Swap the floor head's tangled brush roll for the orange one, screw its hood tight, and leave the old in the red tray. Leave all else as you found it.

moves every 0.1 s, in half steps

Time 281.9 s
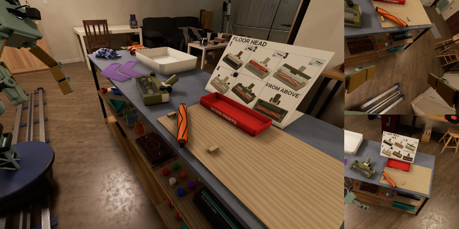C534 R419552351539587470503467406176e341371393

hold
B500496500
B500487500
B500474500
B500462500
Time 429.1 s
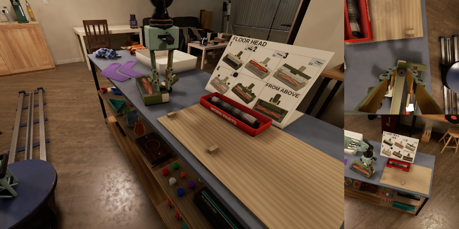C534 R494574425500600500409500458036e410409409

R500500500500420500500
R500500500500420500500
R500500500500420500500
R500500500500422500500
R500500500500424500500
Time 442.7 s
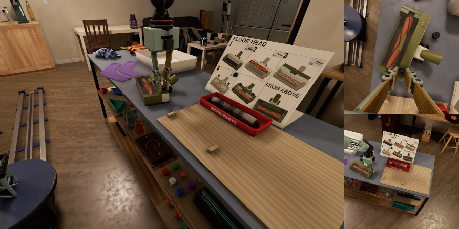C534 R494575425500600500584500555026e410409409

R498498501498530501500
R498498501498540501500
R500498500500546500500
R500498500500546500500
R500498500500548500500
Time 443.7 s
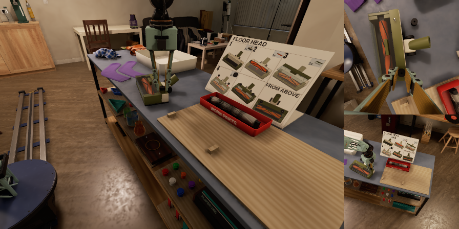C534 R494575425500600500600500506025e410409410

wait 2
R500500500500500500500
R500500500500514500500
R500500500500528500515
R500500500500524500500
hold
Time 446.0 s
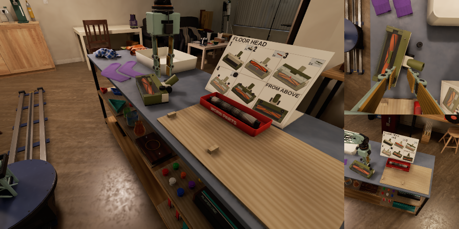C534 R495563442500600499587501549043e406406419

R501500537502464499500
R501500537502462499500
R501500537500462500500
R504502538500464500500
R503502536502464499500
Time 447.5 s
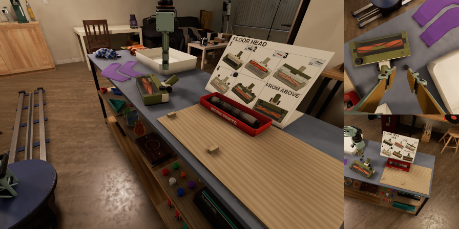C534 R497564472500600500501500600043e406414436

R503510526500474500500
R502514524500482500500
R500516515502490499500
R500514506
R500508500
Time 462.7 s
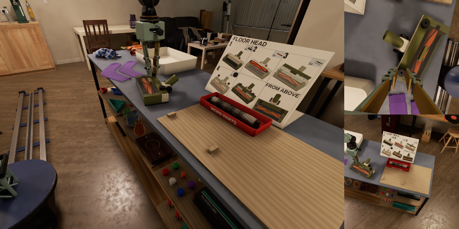C534 R479574470500600500415500447026e400407437

R500500500500578500500
R500500500500578500500
R500500500500580500500
R500500500502580499500
R500500500500580500500
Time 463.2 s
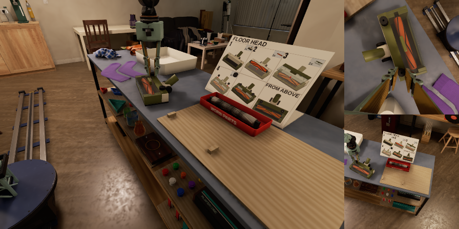C534 R479574470501600500402500521026e400407437

R500500500500580500500
R500500500500580500500
R502500499500580500500
R500500500500580500500
R500500500500580500500
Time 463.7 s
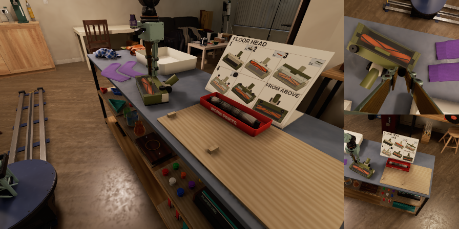C534 R479574470500600500445500584026e400407437

R500500500500580500500
R500500500500578500500
R500500500500580500500
R500500500499580498500
R500500500499580498500
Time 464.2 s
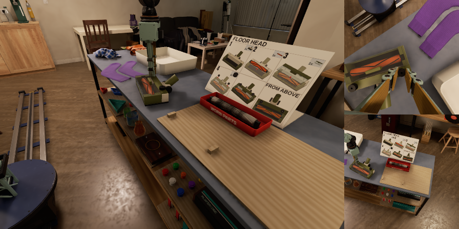C534 R479574470500600500520500598026e400407438

R502500499500580500500
R502500499501580502500
R500500500500580500500
R500500500499580498500
R500500500500580500500
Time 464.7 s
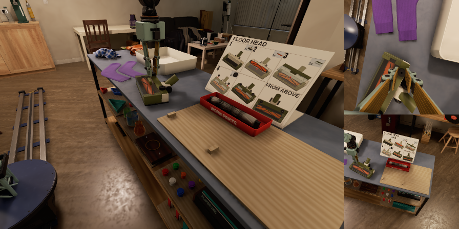C534 R479574470500600499578501562026e400407438

R500500500500578500500
R500500500500578500500
R500500500500580500500
R500500500502580499500
R500500500500580500500
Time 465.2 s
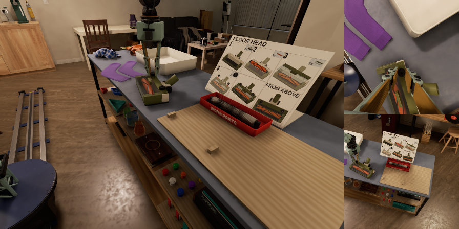C534 R479574470499600500598501483026e401407437

R500500500500580500500
R500500500500578500500
R500500500500580500500
R500500500500570500510
R500500500500538500500
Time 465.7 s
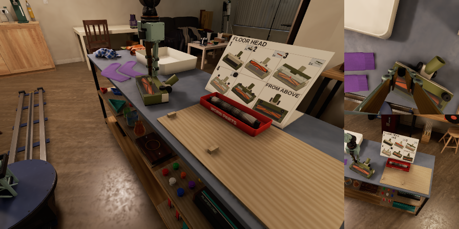C534 R479574470499600500560501420027e401407437

hold
hold
hold
hold
R500500500500466500500
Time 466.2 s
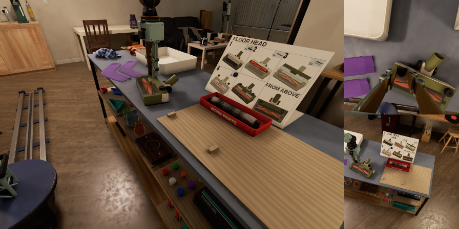C534 R479574470499600500560500420036e401407437

R500500500500432500500
R500500500500420500500
R500500500500420500500
R500500500500420500500
R500500500500420500500
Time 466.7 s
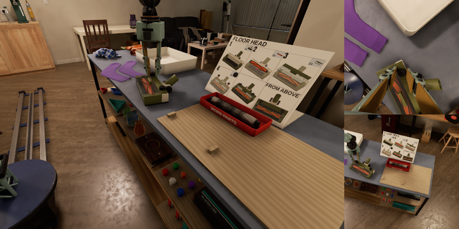C534 R479574470500600500599500484036e401407437

R500500500500420500500
R500500500500420500500
R500500500500420500500
R500500500500420500500
R500500500500422500500
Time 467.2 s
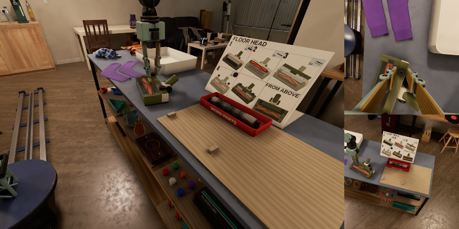C534 R479574470500600499582500558036e401407438

R500500500500422500500
R500500500500420500500
R500500500500420500500
R500500500500422500500
R500500500500422500500
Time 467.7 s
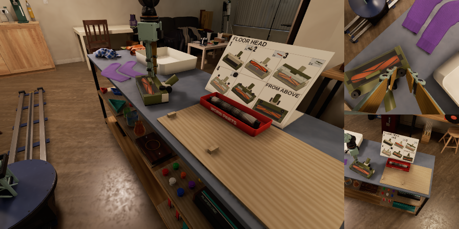C534 R479574470500600500519500598036e400407438

R500500500500420500500
R500498500500420500500
R500498500500422500500
R500500500500420500500
R502500499500420500500
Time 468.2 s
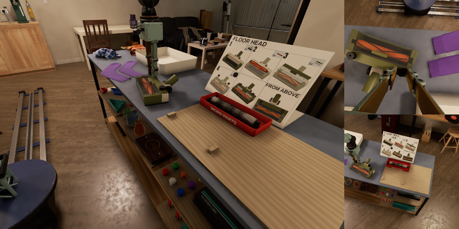C534 R479574470501600500444500583036e400407437

R500500500500422500500
R500500500500422500500
R500500500500420500500
R500500500500420500500
R500500500500420500500
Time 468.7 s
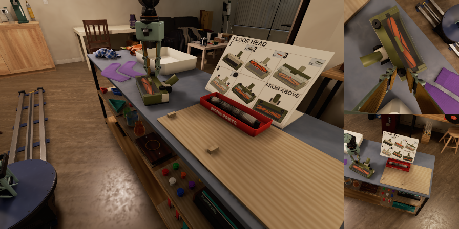C534 R479574470500600500402500520036e400407437

R500500500500420500500
R500500500500420500500
R500500500500422500500
R500500500500422500500
R500500500500420500500
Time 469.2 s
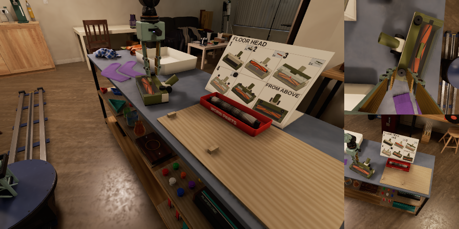C534 R479574470500600501416500446036e401407437

R500500500500420500500
R500502500500420500500
R500500500500420500500
R500500500500422500500
R500500500502422499500
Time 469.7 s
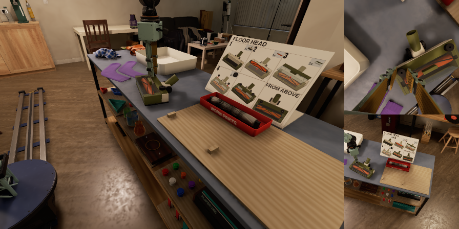C534 R479574470500600500477500403036e401407437

R500500500502422499500
R500500500500434500479
R500500500500462500500
R500500500500486500500
hold
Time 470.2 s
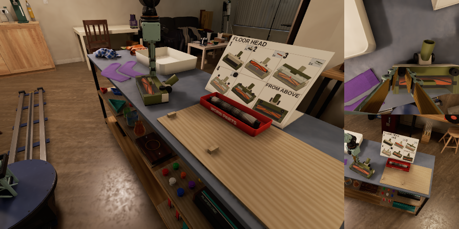C534 R479574470500600501518501402027e401407437

hold
hold
R500500500
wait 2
R500500500500534500500
R500500500500570500500
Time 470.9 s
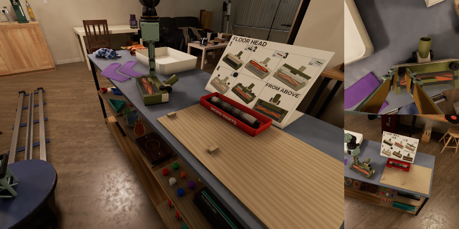C534 R479574470500600501499501400025e401407437

R500500500500580500500
R500500500500580500500
R500500500500580500500
R500500500500580500500
R500500500500580500500
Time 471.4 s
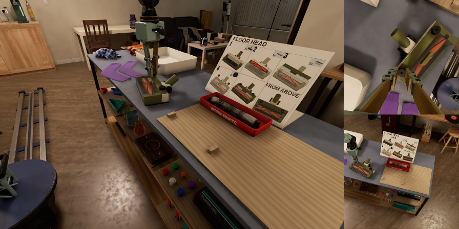C534 R479574470500600501429501429025e400407437

R500500500500578500500
R500500500500580500500
R500500500500580500500
R500500500500580500500
R500500500500580500500
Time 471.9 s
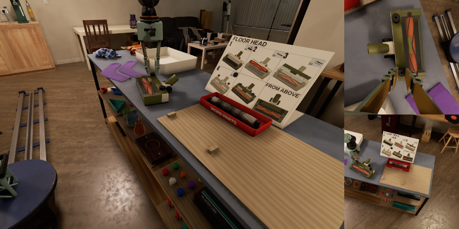C534 R479574470501600500400501499025e400407437

R500500500500580500500
R500500500500580500500
R500500500500580500500
R500500500500580500500
R500500500500578500500
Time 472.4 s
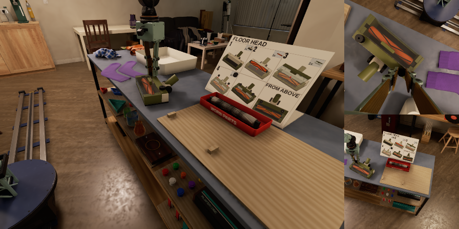C534 R479574470500600500428501569025e400407437

R500500500500580500500
R500500500500580500500
R500500500500580500500
R500500500500580500500
R500500500500580500500
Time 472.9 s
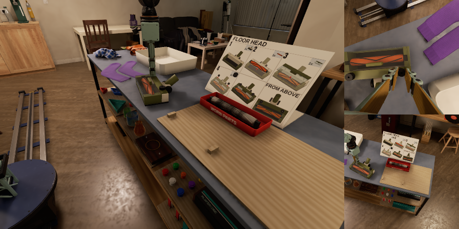C534 R479574470500600500498500600025e400407438

R500500500500578500500
R500500500500578500500
R500500500500580500500
R500500500500582500500
R500500500500580500500
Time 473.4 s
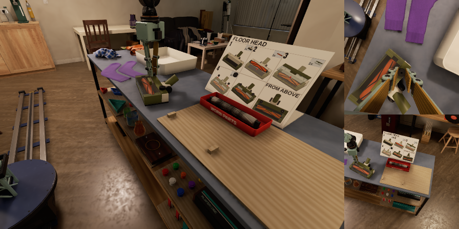C534 R479574470500600500568501573025e401407438

R500500500500578500500
R500500500500580500500
R500500500500580500500
R500500500500580500500
R500500500500580500500
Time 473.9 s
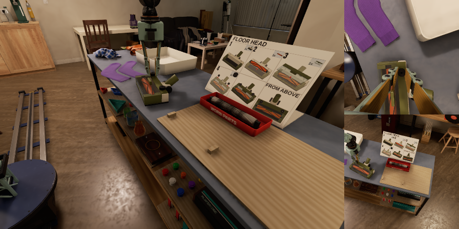C534 R479574470499600500600501505025e401407437

R500500500500580500500
R500500500500580500500
R500500500500580500500
R500500500500580500500
R500500500500580500500
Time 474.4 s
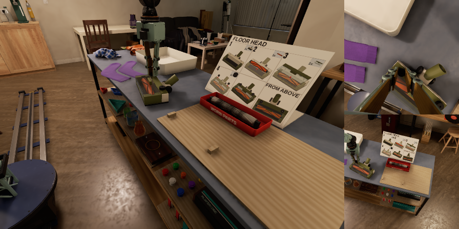C534 R479574470499600500574501433025e401407437

R500500500500570500510
R500500500500538500500
hold
R500500500500500500500
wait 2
R500500500500464500500
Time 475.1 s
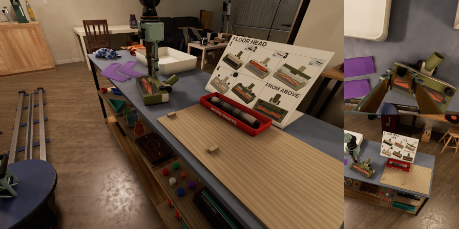C534 R479574470499600500555501417036e401407437

R500500500500430500500
R500500500500420500500
R500500500500420500500
R500500500500420500500
R500500500500422500500
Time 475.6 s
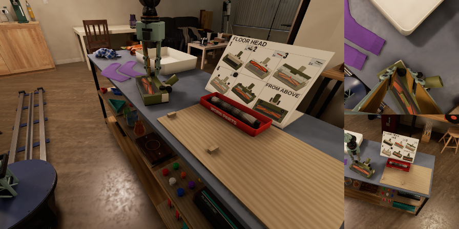C534 R479574470499600500597501475036e401407437

R500500500500422500500
R500500500500420500500
R500500500500420500500
R500500500500420500500
R500500500500420500500
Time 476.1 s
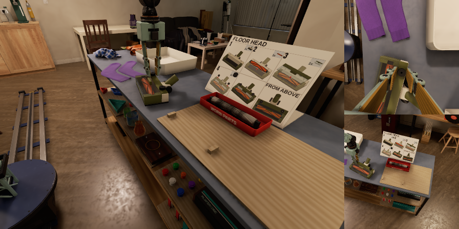C534 R479574470500600500587500550036e401407437

R500500500500420500500
R500500500500420500500
R500500500500422500500
R500500500500422500500
R500500500500420500500
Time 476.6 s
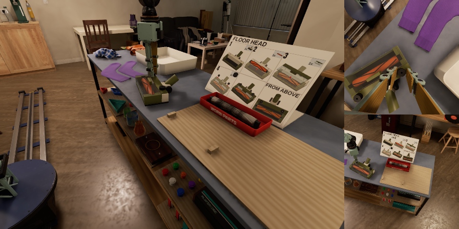C534 R479574470500600500527500596036e401407438

R500500500500420500500
R500500500500422500500
R500500500500420500500
R500500500500420500500
R500500500500420500500
